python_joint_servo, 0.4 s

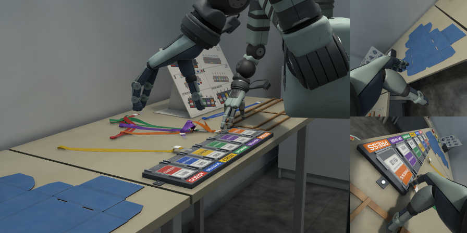R joints 150 40 -49 128 -30 -22 -120, 276 -357 26, 0 -4 -100, 40 92 -4, 81, tips 11 -23 97, 9 81 105, 4 120 94, -8 34 55. L joints 155 2 -86 120 -71 -21 -35, 328 455 271, 0 0 -100, -100 0 0, 81, tips 13 10 103, 18 -89 104, 3 -90 105, -11 -90 102. Torso joints 664. Base. Camera 173 1156 427, 20 -95 -24, -98 -20 -2
right.servo_j([2.621, 0.704, -0.847, 2.234, -0.529, -0.380, -2.093])
right.gripper.move(0.081)
right.move_thumb(0.011, -0.023, 0.097)
right.move_index(0.009, 0.081, 0.105)
right.move_middle(0.004, 0.120, 0.094)
right.move_ring(-0.008, 0.034, 0.055)
left.servo_j([2.700, 0.039, -1.500, 2.102, -1.239, -0.367, -0.614])
left.gripper.move(0.081)
left.move_thumb(0.013, 0.010, 0.103)
left.move_index(0.018, -0.089, 0.104)
left.move_middle(0.003, -0.090, 0.105)
left.move_ring(-0.011, -0.090, 0.102)
torso.move(0.664)
base.move(0.000, 0.000, 0.000)

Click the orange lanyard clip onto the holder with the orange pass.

right.servo_j([2.634, 0.662, -0.838, 2.243, -0.514, -0.419, -2.069])
right.move_thumb(0.011, -0.024, 0.097)
right.move_index(0.013, 0.091, 0.104)
left.servo_j([2.699, 0.035, -1.498, 2.102, -1.239, -0.367, -0.610])
